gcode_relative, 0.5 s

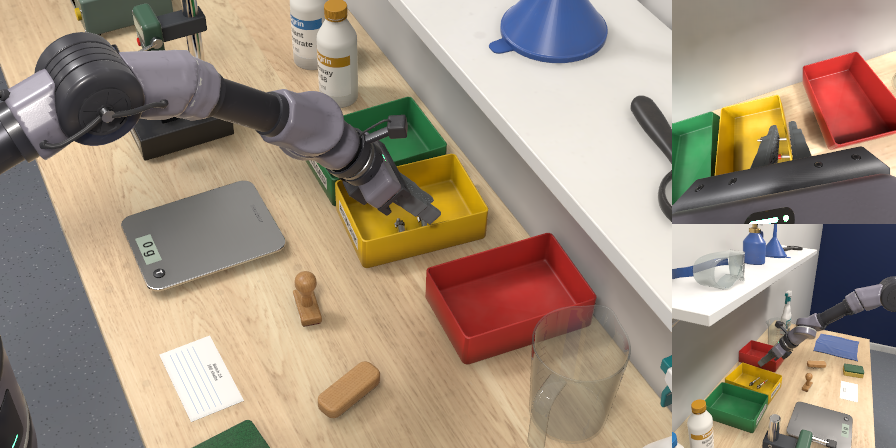R 534 573 99, 50 40 -77, 63 -78 0, 19. Camera 866 -547 1231, -28 65 -71, 93 36 -3

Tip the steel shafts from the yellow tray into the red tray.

G91 G1 X12.7 Y9.9 Z-42.6
